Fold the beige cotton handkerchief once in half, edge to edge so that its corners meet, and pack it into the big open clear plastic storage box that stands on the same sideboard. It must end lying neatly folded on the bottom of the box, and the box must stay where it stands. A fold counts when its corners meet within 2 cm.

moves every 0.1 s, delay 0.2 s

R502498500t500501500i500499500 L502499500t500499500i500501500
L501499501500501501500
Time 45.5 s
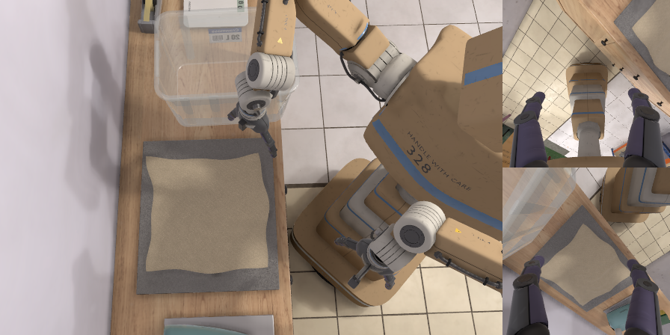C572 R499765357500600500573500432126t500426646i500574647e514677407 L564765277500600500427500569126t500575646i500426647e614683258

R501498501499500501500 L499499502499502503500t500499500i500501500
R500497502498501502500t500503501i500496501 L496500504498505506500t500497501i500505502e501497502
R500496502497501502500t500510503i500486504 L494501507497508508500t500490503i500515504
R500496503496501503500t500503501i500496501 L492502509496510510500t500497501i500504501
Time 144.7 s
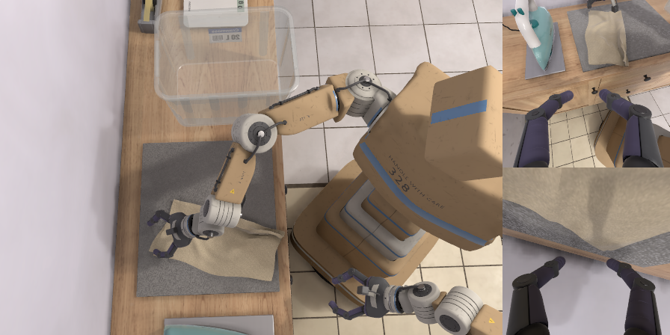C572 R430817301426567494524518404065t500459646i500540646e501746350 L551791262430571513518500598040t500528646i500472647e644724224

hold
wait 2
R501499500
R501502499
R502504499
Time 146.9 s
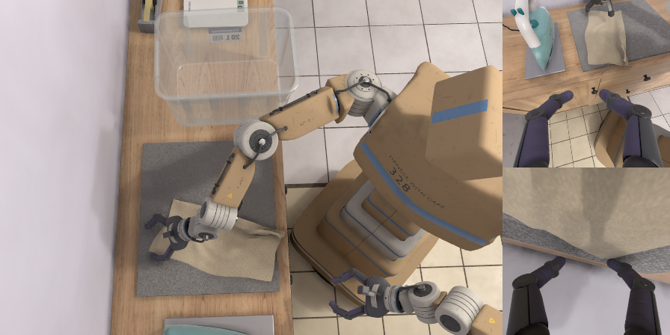C572 R427821300426567493524516404065t500459646i500541647e502749349 L551791262430571513518500598040t500528646i500472647e644724224

hold
hold
hold
R501496501
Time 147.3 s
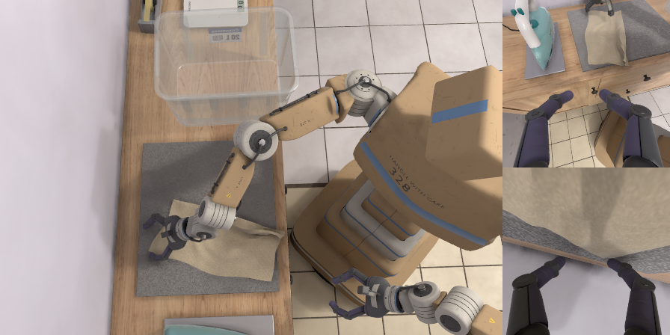C572 R427821300426567493524516404066t500459646i500541647e502749349 L551791262430571513518500598040t500528646i500472647e644724224

R502494502
R505496503497501498500e496500507
R508499503494501497500i500499500e492502515
R509500503492500496500
R509501502492500496500
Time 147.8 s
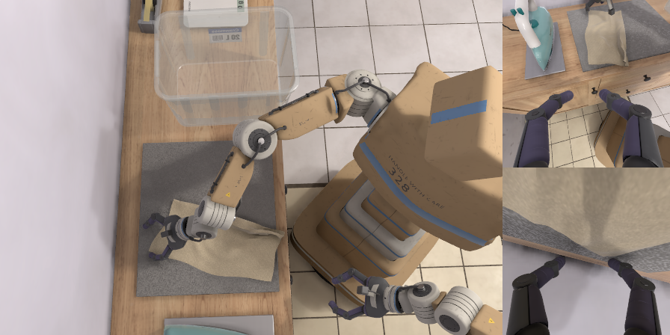C572 R428820301428569492523513404067t500459646i500542647e500749353 L551791262430571513518500598040t500528646i500472647e644724224

R507503502
R504503501
R502502500
R501501500
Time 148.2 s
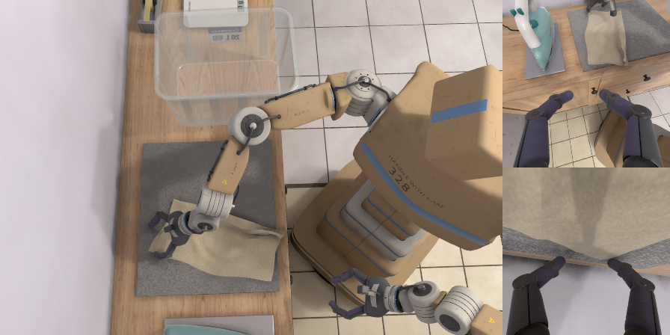C572 R430822301431571486524504403066t500459646i500542647e498749358 L551791262430571513518500598040t500528646i500472647e644724224

R501501501500500500500
hold
hold
hold
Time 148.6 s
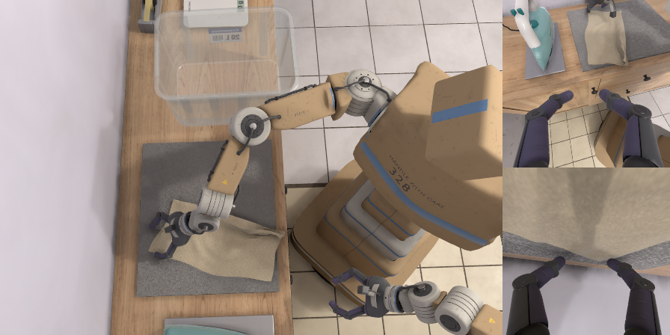C572 R430822301430570485524503403065t500459646i500541647e498749358 L551791262430571513518500598040t500528646i500472647e643724224

R502501501
R502502502
R500502502i500500499
R499502503
R498502503
R498501503i500500501
R498501503
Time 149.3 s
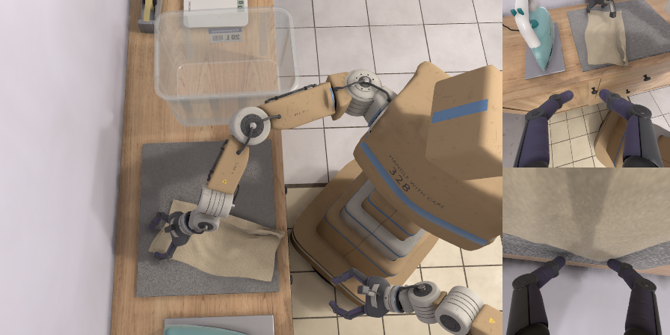C572 R430822301430570485524503403066t500459646i500542645e498750358 L551791262430571513518500598040t500528646i500472647e643724224

R497502503
R497502503i500498501
R498502503
R498502503
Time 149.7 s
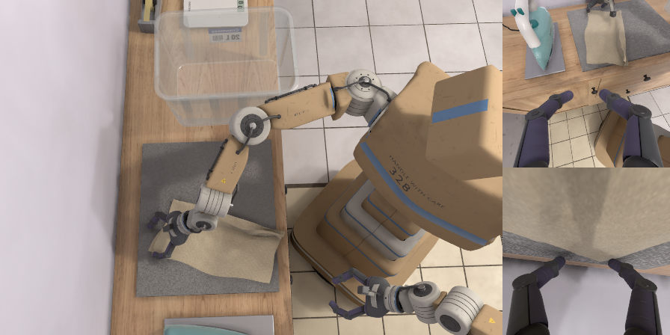C572 R428822301431570485524503403067t500459646i500542646e498750358 L551791262430571513518500598040t500528646i500472647e643724224

R497502503i500498501
R497502504
R498502504
R498502503i500497501
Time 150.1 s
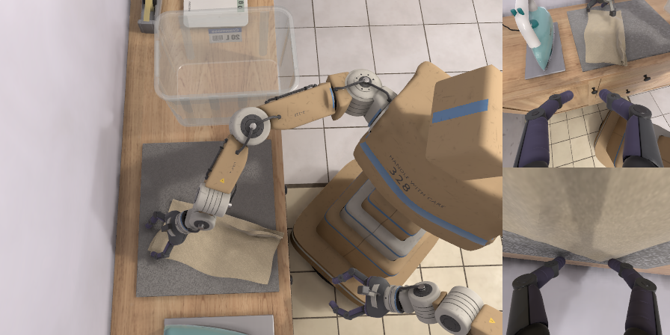C572 R427822301431570485524502403067t500459646i500542646e498750358 L551791262430571513518500598040t500528646i500472647e643724224

R499502503
hold
Ri500496501
Rt500499500i500497501
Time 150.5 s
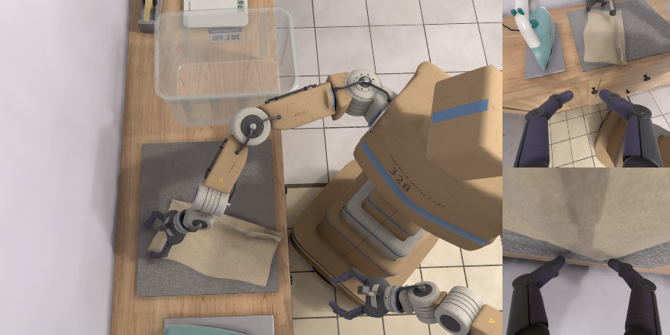C572 R427822301431570485524502403067t500459646i500542647e498750358 L551791262430571513518500598040t500528646i500472647e643724224

R500502504
R500501505i500497501
R500501506i500496501
R500501506
R500501506
Ri500494500
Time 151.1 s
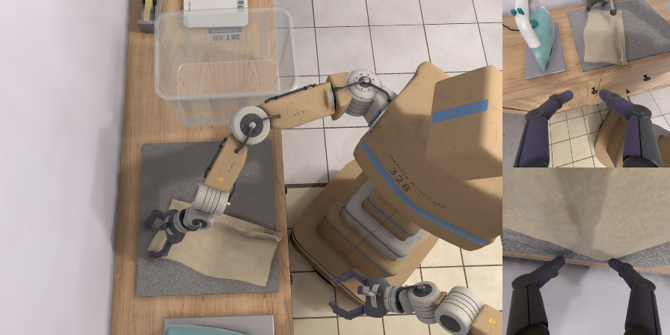C572 R427822302431570485524502403069t500458646i500544647e498750359 L551791262430571513518500598040t500528646i500472647e643724224

R500501505i500494500
R500501506i500493500
R501501506
R501502505i500494499
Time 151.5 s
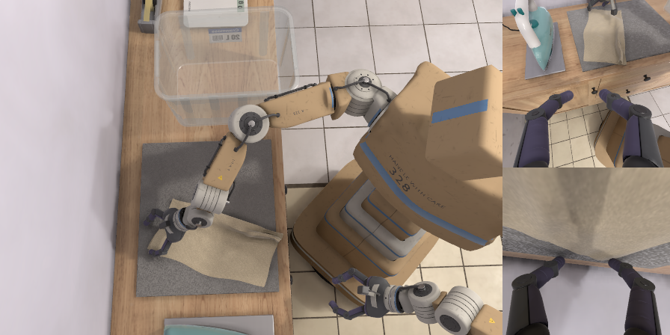C572 R426822304430570485524503403067t500458646i500542647e497750360 L551791262430571513518500598040t500528646i500472647e643724224

R501502504
hold
R501501503i500497500
hold
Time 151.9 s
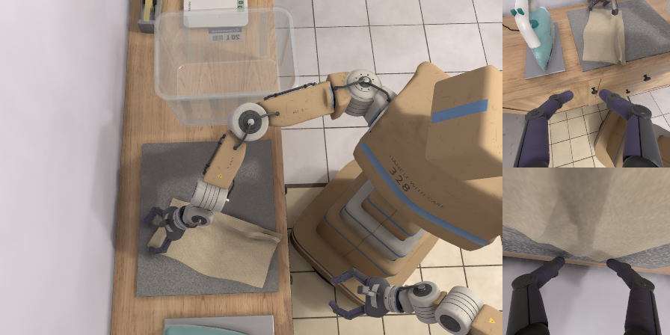C572 R426822304430570485524503403065t500458646i500540646e497750361 L551791262430571513518500598040t500528646i500472647e644724224

R501498501500500500500i500498500
R501496502
R502493503502501500500t500497500i500501500
R508485504501507498500i500504500
R513479505500513497500t500497500i500506500
R515482506500515498500i500505500
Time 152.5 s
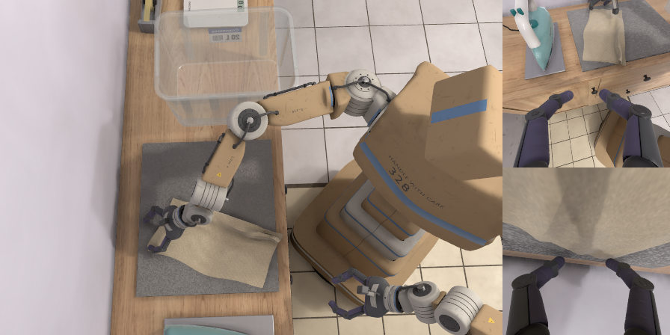C572 R426821305431571487522503403066t500457646i500539646e497748360 L551791262430571513518500598040t500528646i500472647e644724224

R515490507500516498500
R514495506499516497500
R513498506499516497500
R513500506500516497500
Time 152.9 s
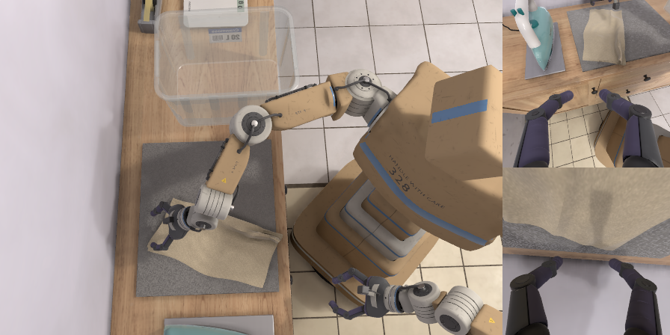C572 R433815308433574503497501400073t500455646i500544646e500746353 L551791262430571513518500598040t500528646i500472647e644723224

R512501505500516497500
R512502505500515498500
R510503505500512498500
R507502504500509499500
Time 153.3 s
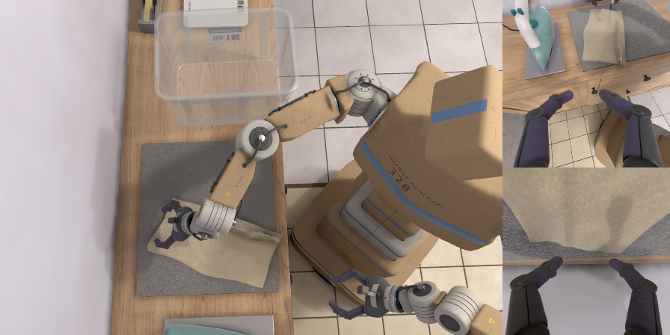C572 R437816310438577516477501403073t500455646i500544646e505749343 L551791262430571513518500598040t500528646i500472647e643723224

R506501503500506499500
R505500502500503500500
R503499502
hold
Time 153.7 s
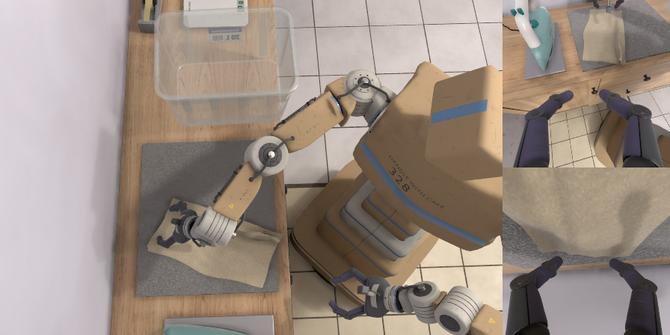C572 R439818311441578523465502406073t500455646i500544646e509751337 L551791262430571513518500598040t500528646i500472647e644723224

hold
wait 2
R502499503
R503499504
hold
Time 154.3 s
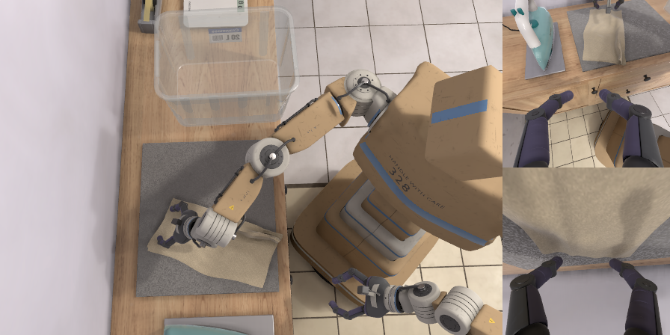C572 R439818311441578523465502406073t500455646i500544646e509751338 L551791262430571513518500598040t500528646i500472647e644723224

R502498502
hold
R503499501
R505504499499501500500
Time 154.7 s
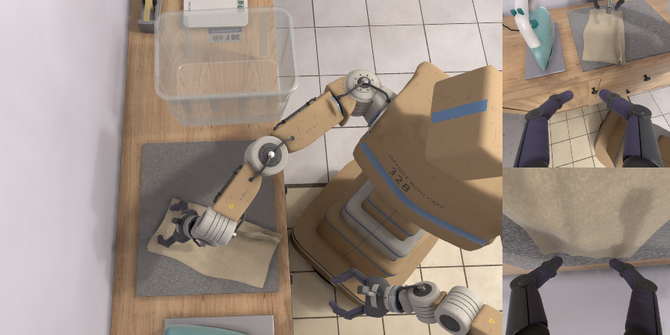C572 R439818312441578523465501406073t500455646i500544646e508751338 L551791262430571513518500598040t500528646i500472647e644723224

R506509497498502500500
R505510498
R503509500
R502507502
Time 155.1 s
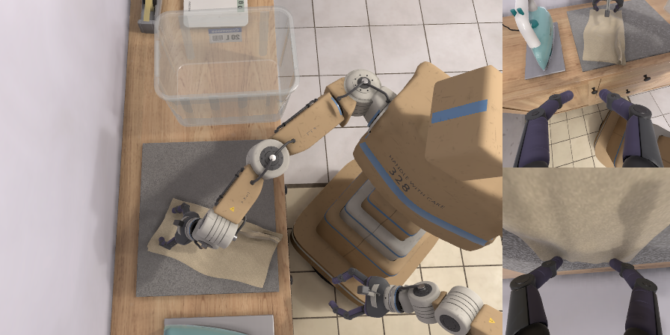C572 R440822310442578523463500407073t500455646i500544646e509753337 L551791262430571513518500598040t500528646i500472647e644723224

R503506503
R503505503
Ri500501501
R502504502
